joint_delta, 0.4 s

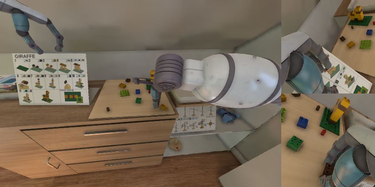R joints 126 34 -84 127 56 -94 89, 647 15 913, 1 1 -100, 100 2 1, 25, tips 22 34 153, 29 80 154, 6 80 154. L joints 111 78 -33 103 98 -96 1, 618 500 1165, -2 0 -100, -91 42 1, 46, tips 22 -25 153, 29 -91 154, 5 -91 154. Torso joints 284. Base. Camera 262 17 1248, 79 16 -59, 20 -98 0

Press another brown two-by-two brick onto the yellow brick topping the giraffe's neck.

R532479522390541546392485t503530490i500480493m500489496 Lt500500500i500500500m500500500 B500500500
